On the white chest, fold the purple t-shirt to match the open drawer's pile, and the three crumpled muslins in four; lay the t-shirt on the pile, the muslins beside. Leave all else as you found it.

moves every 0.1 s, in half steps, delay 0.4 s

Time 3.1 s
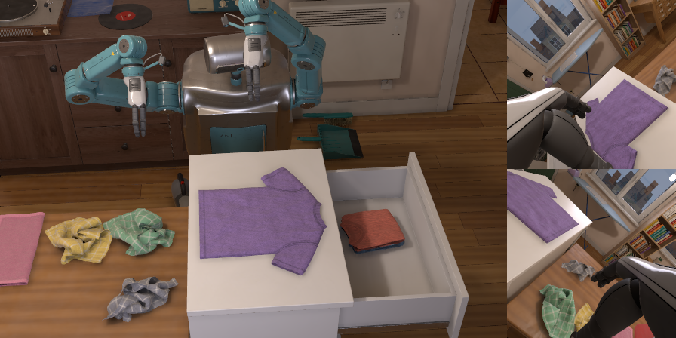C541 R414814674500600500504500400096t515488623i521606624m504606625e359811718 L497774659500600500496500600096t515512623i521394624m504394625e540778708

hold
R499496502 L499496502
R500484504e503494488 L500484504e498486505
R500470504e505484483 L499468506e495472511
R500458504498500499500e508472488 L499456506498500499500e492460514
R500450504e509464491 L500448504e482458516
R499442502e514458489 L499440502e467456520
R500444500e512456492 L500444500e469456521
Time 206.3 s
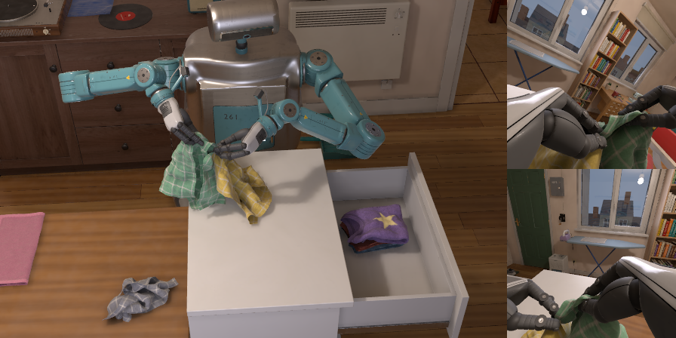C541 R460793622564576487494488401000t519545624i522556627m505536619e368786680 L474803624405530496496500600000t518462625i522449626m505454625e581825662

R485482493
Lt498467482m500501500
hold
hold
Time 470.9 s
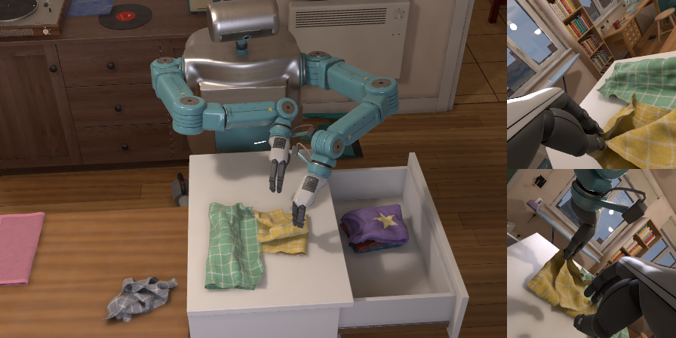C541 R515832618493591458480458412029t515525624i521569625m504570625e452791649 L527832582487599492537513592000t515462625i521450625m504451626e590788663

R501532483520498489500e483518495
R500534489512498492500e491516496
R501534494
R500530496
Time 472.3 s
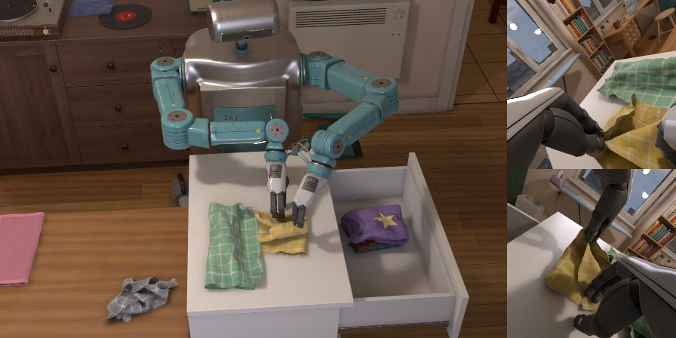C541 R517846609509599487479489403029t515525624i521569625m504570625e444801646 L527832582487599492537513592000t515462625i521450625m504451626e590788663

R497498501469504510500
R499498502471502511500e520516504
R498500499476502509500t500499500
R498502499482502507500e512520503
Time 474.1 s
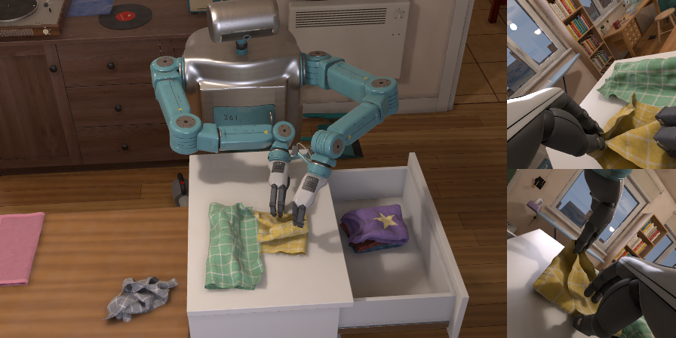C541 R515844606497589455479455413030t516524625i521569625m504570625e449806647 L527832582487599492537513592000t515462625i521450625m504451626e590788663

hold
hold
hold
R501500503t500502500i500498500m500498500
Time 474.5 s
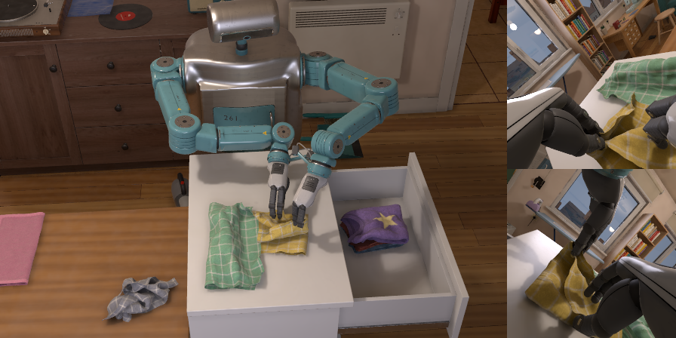C541 R515843603497589455479455413031t515523625i521569625m504570625e448806647 L527832582487599492537513592000t515462625i521450625m504451626e590788663

R501502503t500504500i500496500m500496500
R502502505m500496500
R500502504t500503500i500496500m500495500
R500502504t500503500i500496500m500495500
R500504504i500496500m500495500
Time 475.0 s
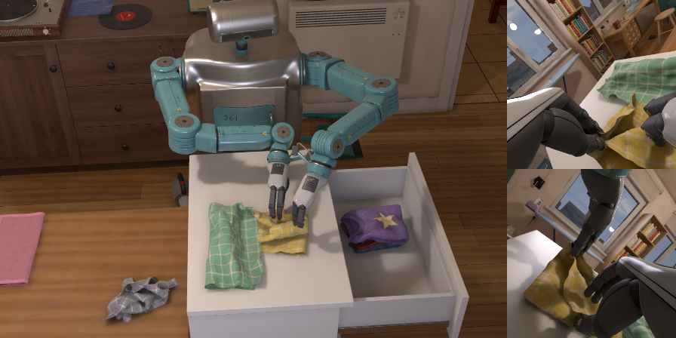C541 R515842602497589455479455413028t515525624i521568625m504569625e448806647 L527832582487599492537513592000t515462625i521450625m504451626e590788663

R502504505t500503500i500496500m500495500
R502502505t500503500i500496500m500495500
Rt500503500i500496500m500495500
Rt500503500i500496500m500495500
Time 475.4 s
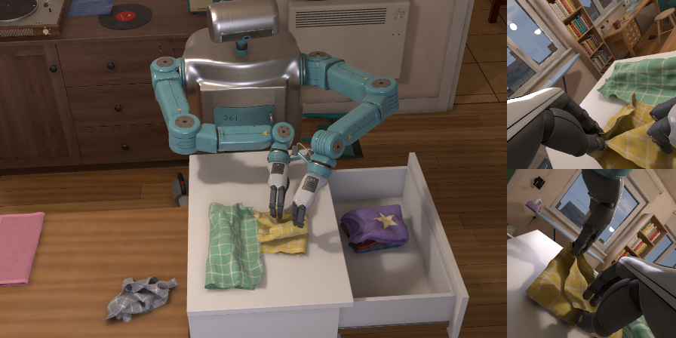C541 R515843603497589455479455413020t515529624i521564625m504563625e448806647 L527832582487599492537513592000t515462625i521450625m504451626e590788663

Rt500503500i500496500m500495500
Rt499504500i500495500m500495500
Ri500495500m500495500
Rt500504500i500495500m500495500
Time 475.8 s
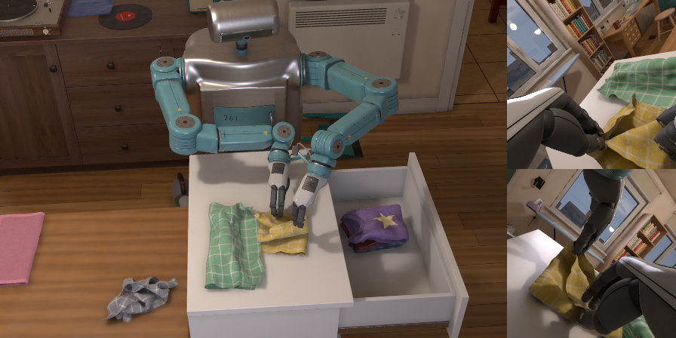C541 R515843604497589455479455413010t516532624i521558625m504557625e449807647 L527832582487599492537513592000t515462625i521450625m504451626e590788663

Rt500504501i500495500m500495500
Rt500504500i500495499
Rt500505500
Rt500508499
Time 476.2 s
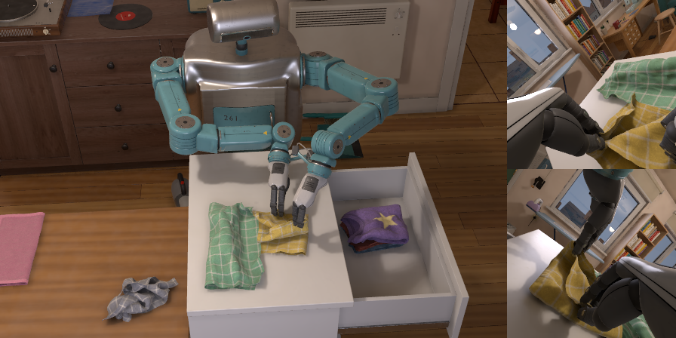C541 R515843604497589455479455413001t515536624i521553626m504551625e449807647 L527832582487599492537513592000t515462625i521450625m504451626e590788663

R496494498t501506499i499497499m500497499
R491482496t501509497i499494498m500496498
R487474494
R485472493
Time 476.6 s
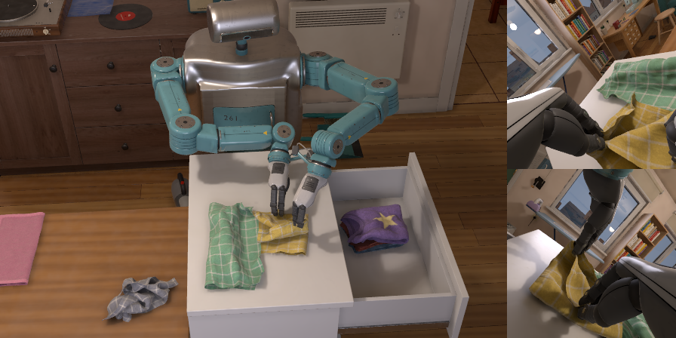C541 R515843604497589455479455413000t515537625i521550625m504548626e449806647 L527832582487599492537513592000t515462625i521450625m504451626e590788663

R486474492
R486472492
R489480495
R495490498
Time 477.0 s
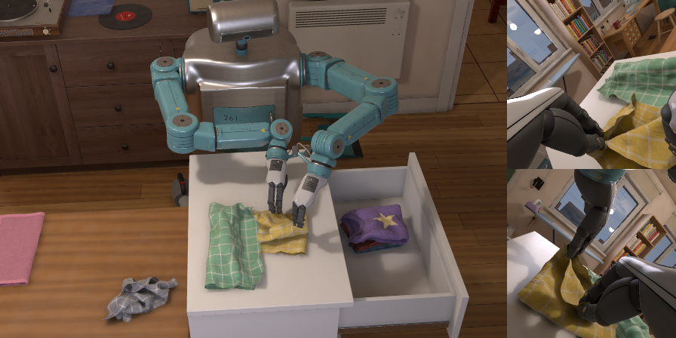C541 R513840603497589454479455413000t514538625i521549625m503548626e447805646 L527832582487599492537513592000t515462625i521450625m504451626e590788663

hold
hold
hold
R495498496501500498500 L500506496
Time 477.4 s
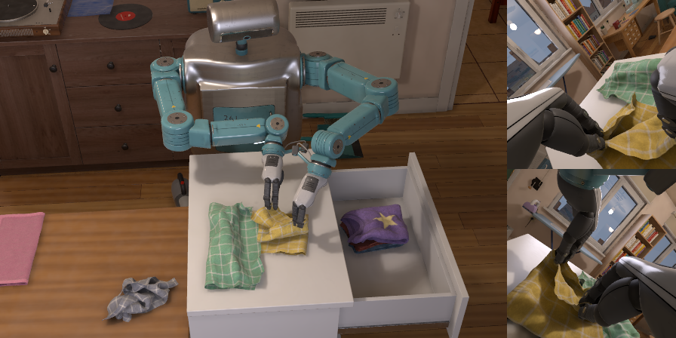C541 R511835602497589455479455413000t514538625i521549625m503548626e444802646 L527832582487599492537513592000t515462625i521450625m504451626e590788663

R491496491503500497500e487492499 L500512489
R486494487507500494500e479492497 L500520480
R481492485508500492500e476494496 L498526475
R479492484510498491500 L499530473
R480492482510498491500 L499528473
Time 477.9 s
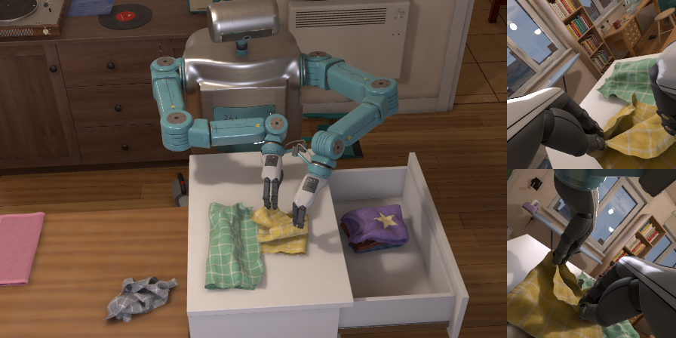C541 R510834601498589455479456413000t514538625i521549625m503548626e444802646 L527832581487599492537513592000t515462625i521450625m504451626e590789663

R484492486508500492500 L499522478
R489494491504500495500 L500516485
L501510492
hold
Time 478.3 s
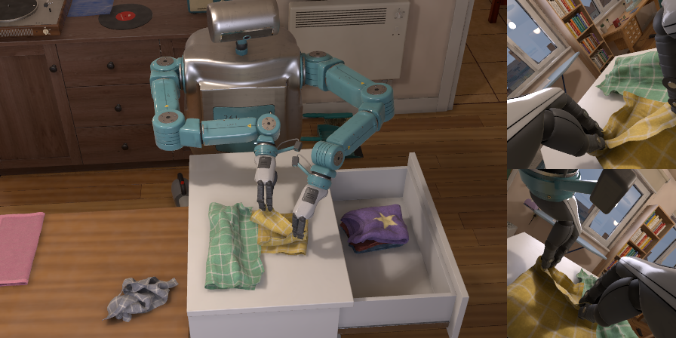C541 R506833598503592461477462410000t514538625i521549625m503548626e438801645 L527838576487599492537513592000t515462625i521450625m504451626e587792661

hold
R500500500
hold
hold
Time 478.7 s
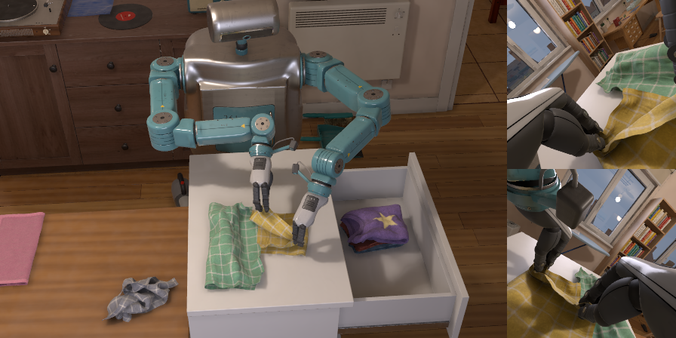C541 R505832597506593463476466409000t514538625i521549625m503548626e435801644 L527841573486599492537513592000t515462625i521450625m504451626e584794659

Lt501493498i500503499m500501499
Lt500500499i500494501m499493500
Lt500508499i500491499m500487500
Lt500510499i500485500m500487500
Li500488499m500489500
Li500491500
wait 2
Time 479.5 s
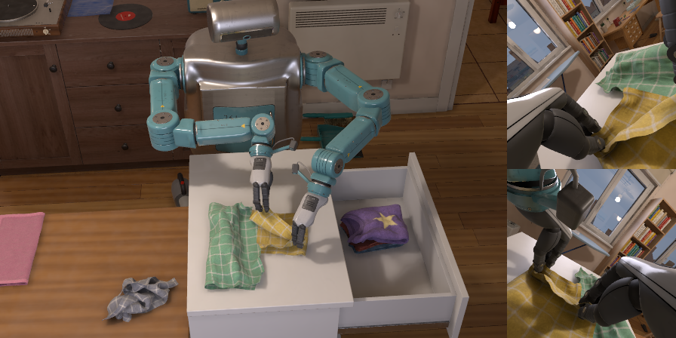C541 R505832597506593463476466409000t514538625i521549625m503548626e435801644 L527841573487599492537513592005t515465625i521446626m504443625e584794659

hold
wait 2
L501500483
L502500466
L501500459
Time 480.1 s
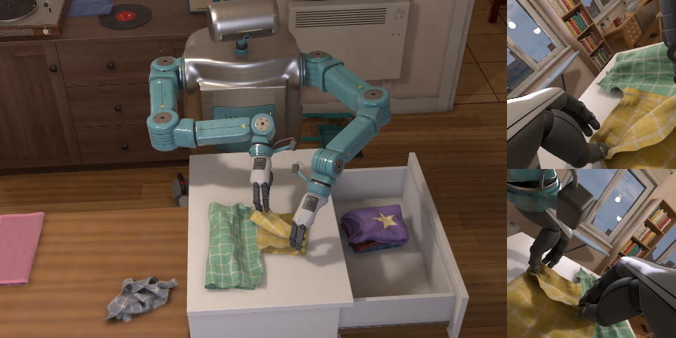C541 R505832597506593463476466409000t514538625i521549625m503548626e435801644 L527841573487599492537513592022t515472624i521435625m504435625e584794659

L503494460
L512476473
L520456485
L529442493
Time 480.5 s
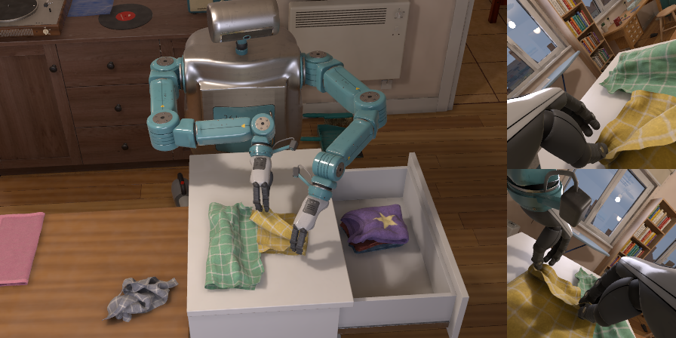C541 R505832597506593463476466409000t514538625i521549625m503548626e435801644 L527841569486599492537513592022t515472624i521435625m504435625e582795657

L534440498497500501500
L538448504495504502500
L541460507492508503500e535486520
L542468514489510504500
